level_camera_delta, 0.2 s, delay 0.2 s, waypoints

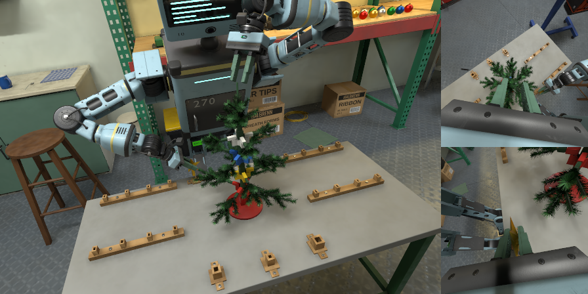R -180 679 871, 69 71 17, 24 0 -97, 15. L 32 248 716, -31 86 -40, -79 0 61, 29. Base. Camera 769, -5 56 83, 100 9 0

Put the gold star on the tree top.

R461508418500500501485 L531486449494530506500 B499500500
